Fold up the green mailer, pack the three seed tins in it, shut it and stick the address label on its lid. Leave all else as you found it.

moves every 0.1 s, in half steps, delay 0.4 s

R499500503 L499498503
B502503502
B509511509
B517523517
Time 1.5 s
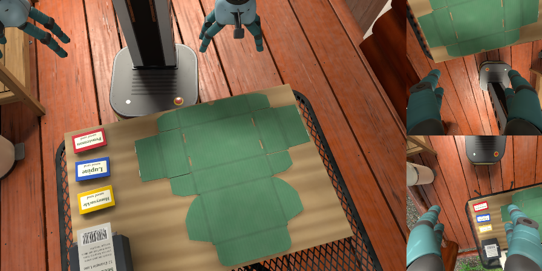C566 R415630359500600500600500501111t519434631i519566631m481566631r481434631e357588407 L520645374500600500400500499112t519566631i519434631m481434631r481566631e565603435

R507500496 L507504496 B524534525
B530542531
B534548535
B536550537
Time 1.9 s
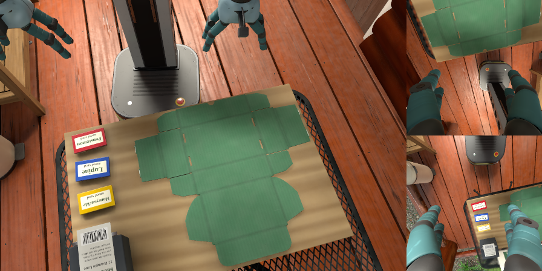C566 R418630357501600500600499503111t519434631i519566631m481566631r481434631e359588405 L524644374501600499400501497112t519566631i519434631m481434631r481566631e567603435

B535549537
B532545534
B527539528
B521530522
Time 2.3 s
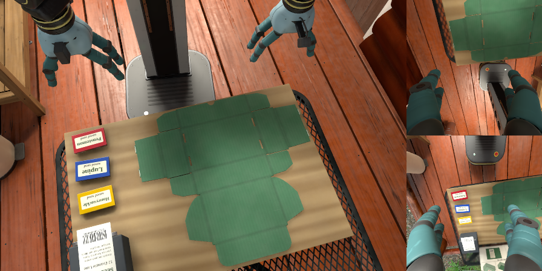C566 R450630341500600500599500512111t519434631i519566631m481566631r481434631e383588386 L553645368500600500401500488112t519566631i519434631m481434631r481566631e587603434

B514519514
hold
hold
hold
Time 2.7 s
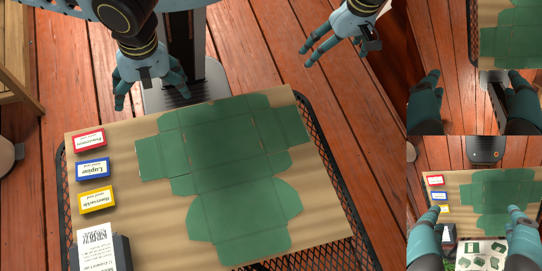C566 R481630330500600500598500521111t519434631i519566631m481566631r481434631e411588367 L582645366500600500402500479112t519566631i519434631m481434631r481566631e610604435

hold
hold
hold
hold
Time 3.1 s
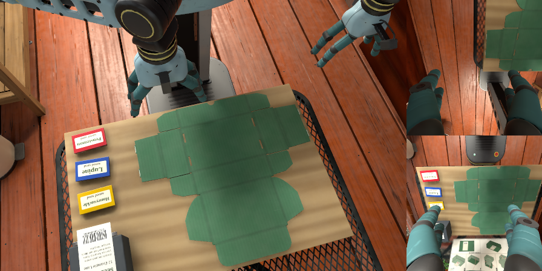C566 R485630329500600500597500523111t519434631i519566631m481566631r481434631e418588363 L585645367500600500403500477112t519566631i519434631m481434631r481566631e616603436

hold
hold
Lt500506498i500494498m500494498r500505498
Lt500515492i500485492m500485492r500515492
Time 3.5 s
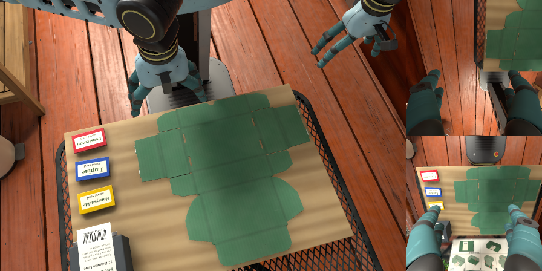C566 R486630328500600500597500523111t519434631i519566631m481566631r481434631e419588363 L586645366500600500403500477112t519566631i519434631m481434631r481566631e616603436

Lt500523486i500477486m500477486r500524486
Lt500522484i500477484m500477484r500523484
Lr500516488
hold
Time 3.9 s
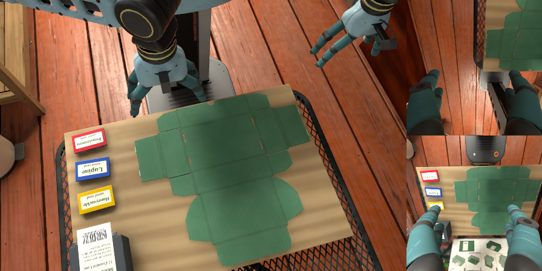C566 R486630329500600500597500523111t519434631i519566631m481566631r481434631e419588363 L586645366500600500403500477112t519570630i519431630m481431630r481568630e616603436

hold
hold
hold
Rt500494497i500506497m500506497r500494497
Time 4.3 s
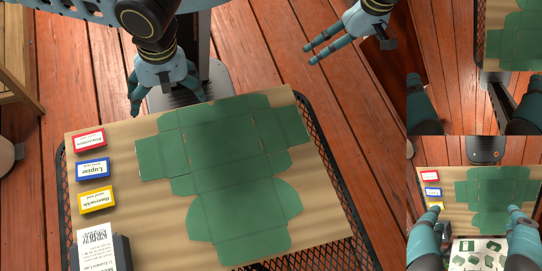C566 R486630329500600500597500523111t519434631i519566631m481566631r481434631e419588363 L586645366500600500403500477112t519593614i519407615m481407615r481593615e616603436

Rt500484492i500516492m500516492r500484492
Rt500477486i500524486m500524486r500476486
Rt500478485i500523484m500523484r500477484
hold
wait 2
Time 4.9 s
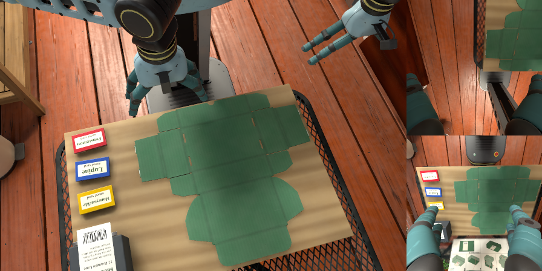C566 R486630329500600500597500523111t519427628i519571629m481571629r481429629e419588363 L586645366500600500403500477112t519594613i519406613m481406613r481594613e616603436

hold
R491512475497504495500 L498502479498464496500
R484526449494508492500 L499506455497428495500
R481542431493508490500 L496510437494402494500
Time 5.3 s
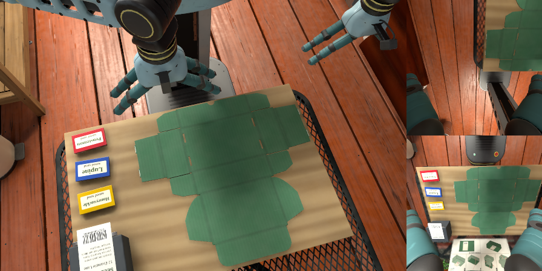C566 R486630329500600500597500523111t519406614i519593614m481593614r481407614e419588363 L586645366500600500403500477112t519594613i519406613m481406613r481594613e616603436

R484552427491508491500 L491514432492394493500e473464449
R489560433491506491500 L487518432488392495500e476476447
R495566439492504493500 L486520435486390496500e476486442
R501570447493500495500 L481524435487390500500e477490444
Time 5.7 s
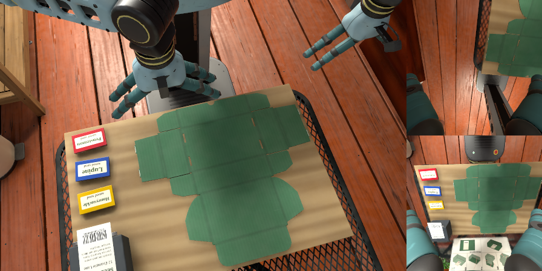C566 R485632325502600499598498521111t519406613i519594613m481594613r481406613e418589362 L586645364501600499408501461112t519594613i519406613m481406613r481594613e615602433

R507576453494498497500 L477530435487390500500e472488443
R513582461495498498500 L472534435486390503500e468486444
R516584466495496498500 L467538438487392505500e470498444
R520586474 L463540440486392508500e473510442
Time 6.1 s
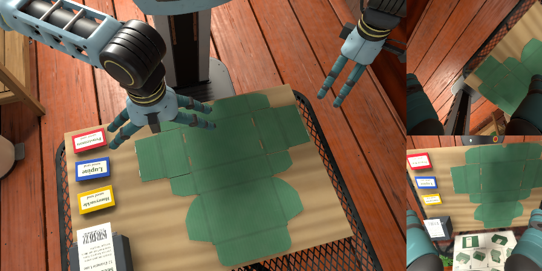C566 R483641313506600495598495517111t519406613i519594613m481594613r481406613e417594360 L584648352505600497448500415112t519594613i519406613m481406613r481594613e611597424

R524586481497494499500 L460544442487392509500e471512441
R526586486 L455550442488390511500
R529586491500494500500 L450554445489390513500
R531586495500494500500 L446556445491392516500
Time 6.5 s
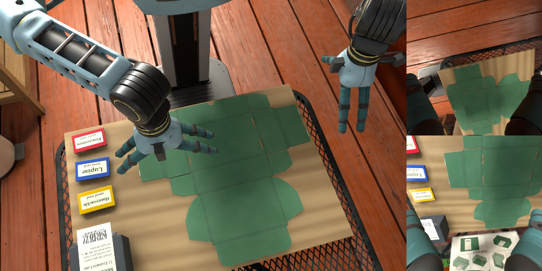C566 R485655306507599493598494519111t519406613i519594613m481594613r481406613e419599356 L580654341507600494509493401112t519594613i519406613m481406613r481594613e606595415

R532584496 L442560447492392518500
R528580501 L440562451492392520500
R522574504499498498500 L436566453494392519500
R517568507 L435570455497398520500
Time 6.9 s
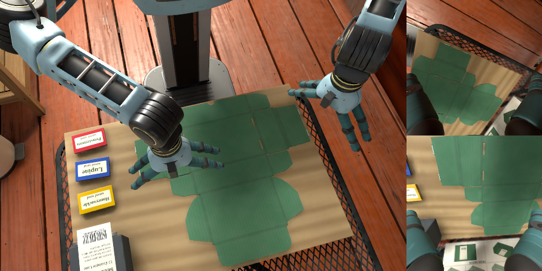C566 R489669302508599493598494521111t519406613i519594613m481594613r481406613e424605353 L573662331506600492567490426112t519594613i519406613m481406613r481594613e600597405

R514564506 L435578460499408519500
R512558505 L446592472499436514500e467552454
R507552505 L459604483e475560461
R505544504 L475602495
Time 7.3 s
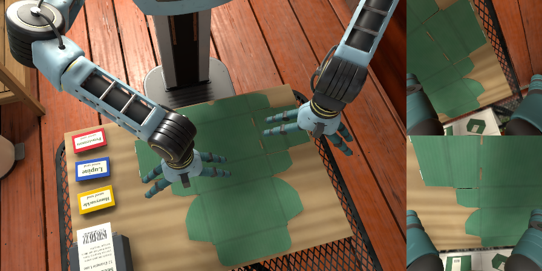C566 R494683302508599493597494523111t519406613i519594613m481594613r481406613e429612350 L563672322501600491598497480112t519594613i519406613m481406613r481594613e593600395

R501536502 L487586500
R499524503 L495554503
hold
R499502503 L499508503500500500500
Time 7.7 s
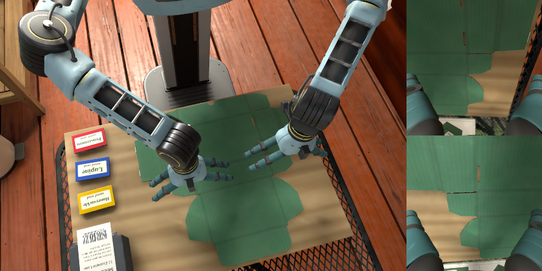C566 R496694302508599493597494524111t519406613i519594613m481594613r481406613e432616349 L554687316497600491597505522112t519594613i519406613m481406613r481594613e586608387

hold
hold
hold
hold
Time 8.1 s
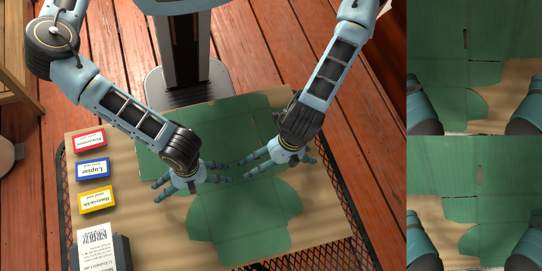C566 R497699302508599493597494524111t519406613i519594613m481594613r481406613e432619348 L552698316496599490597506523112t519594613i519406613m481406613r481594613e585613385

hold
R499496503 L500496504
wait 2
R499498503
hold
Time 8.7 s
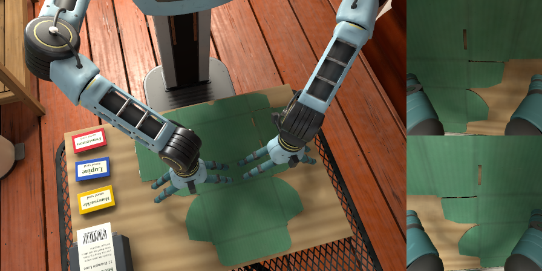C566 R497699302508599493597494524111t519406613i519594613m481594613r481406613e432619348 L552699316496599490597506523112t519594613i519406613m481406613r481594613e585614385

hold
R497502504 L499502503
R497506504 L498506501
R496510505 L496510502
R496512505 L496512502
R496512505 L496512502
R497512504 L497512504
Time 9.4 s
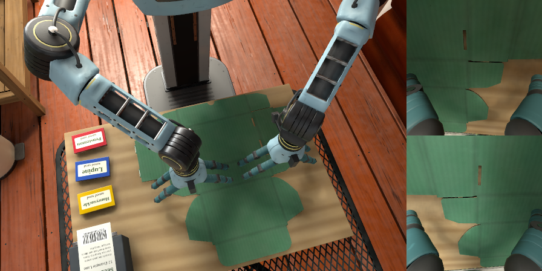C566 R496698302508599493597494524111t519406613i519594613m481594613r481406613e432619348 L552698316496599490597506523112t519594613i519406613m481406613r481594613e585613385

R497514504 L497514504
R499514503 L499514503
R499514503 L499514503
R499514503 L499512503
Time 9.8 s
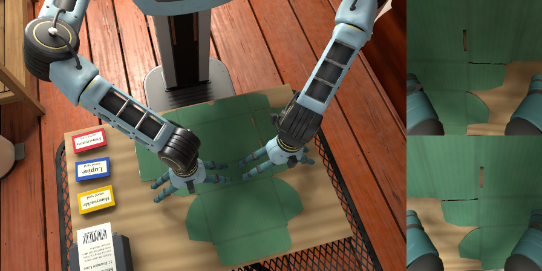C566 R496700303508599493597494524111t519406613i519594613m481594613r481406613e432620348 L552700316496599491597506523112t519594613i519406613m481406613r481594613e585614384

R498514501 L499514503
R498498501 L501498502
hold
Rr500499499
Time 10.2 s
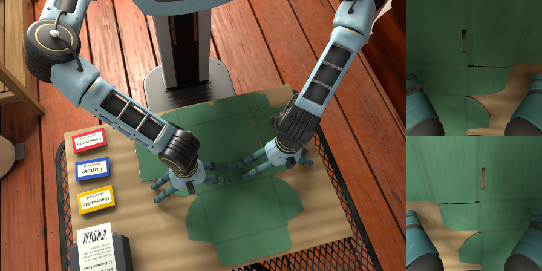C566 R496703303508599493597494524111t519405613i519594613m481594613r481406613e432621348 L551703316496599491597506523112t519594613i519406613m481406613r481594613e584616384

Rt500502501
hold
Rt500502501
L499500503t500501499
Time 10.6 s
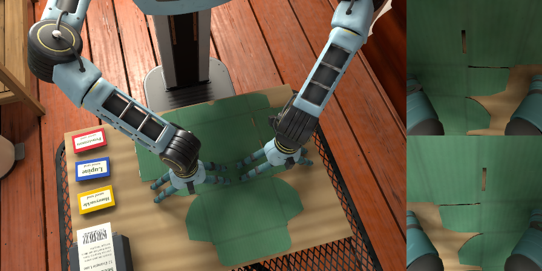C566 R496703303507599493597495524111t518404612i519594613m481594613r481406613e433621348 L551703316497600491597505523112t518594613i519406613m481406613r481594613e584616384

R500504509502502499500t500498498 L496502509498500501500
R499506519 L494506519497500504500
R496506527t500497497 L494506526
R493504533t501497497 L492504532e520500512
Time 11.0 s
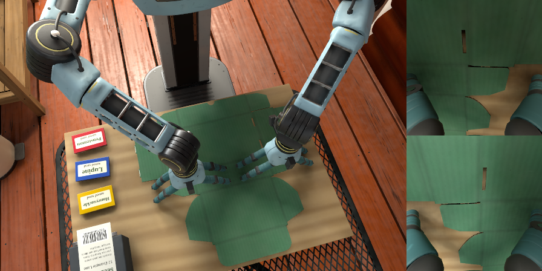C566 R495703303507599493597494524111t518408615i519594613m481594613r481406613e432621348 L551703316497599491597505523112t519594613i519406613m481406613r481594613e584616384

R489504540t501497497 L489504540t501500500e526504515
R489504547 L487504548e527500517
R486504555501500497500t501497497 L487504557e529494521
R487502557t502497497 L485504558499498503500t502499501
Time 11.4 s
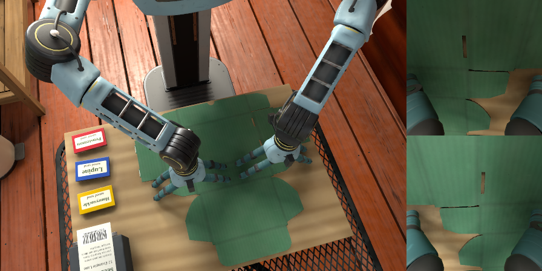C566 R495703305507600493597495523111t518408614i519594613m481594613r481406613e432620348 L551703318496599490597506522112t518595612i519406613m481406613r481594613e585615385

R490502544t502497497 L488504545
R494502526501500497500 Lt502498502
L497502511
hold
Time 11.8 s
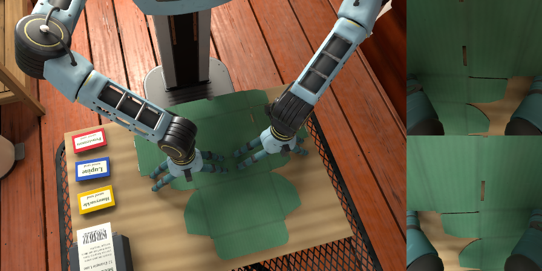C566 R494703312507600493597495523111t518406613i519594613m481594613r481406613e428618349 L549703325496599490597506522112t518596611i519406613m481406613r481595613e589614387

Lt501497503
hold
R500488504t500512508i500488508m500488508r500512508 L499490503t500486510i500512508m500512508r500488508
R498462508t499514510i500487509m500487509r500513509 L499466503t500485510i500513508m500513508r500486508
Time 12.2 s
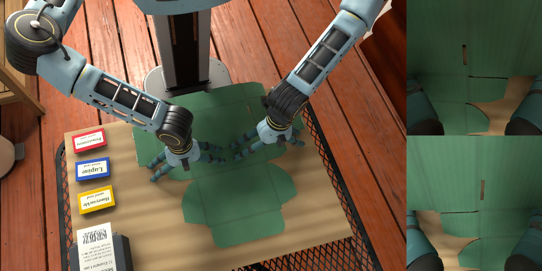C566 R492703317507599493597495524111t519405612i519594613m481594613r481406613e425617350 L548703330497599489597506522112t519596611i519406613m481406613r481595613e591612389

R500442530498486501500t499513508i500487508m500487508r500513508 L498454508501498502500r500488507
R502436567494456506500t500512508i500488507m500488507r500512507 L493460522503500501500t500487508i500510506m500510506r500489506
R504440605490426512500t500511507i500490506m500490506r500510506 L492474536506500499500t500487508i500511507m500511507r500488508
R507444628487408514500t500513508i500487508m500487508r500513508 L489488547510500497500t500489508i500511507m500511507r500488508
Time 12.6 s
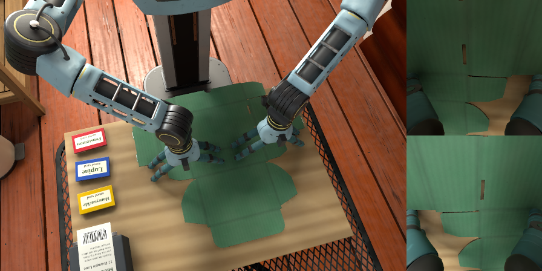C566 R492702317507600493597495524111t519410616i519589617m481589617r481411617e425616350 L548702330497599490597506523112t519591616i519411618m481411617r481590617e591612389

R509450636486400516500t500513505i500489506m500489506r500511506 L486496550512500496500t500489506i500513507m500513507r500489507
R510462633483400518500t500512503i500489504m500489504r500511504e518452513 L486498550512500496500t500497501i500506503m500506503r500494502
R511478628477400521500t500511501i500489502m500489502r500511502 L488502545510500497500t500483505i500527508m500526508r500474507
R517498620469402523500t500513501i500486501m500486501r500514501 L491508534508500498500t500496500i500503501m500503501r500496501
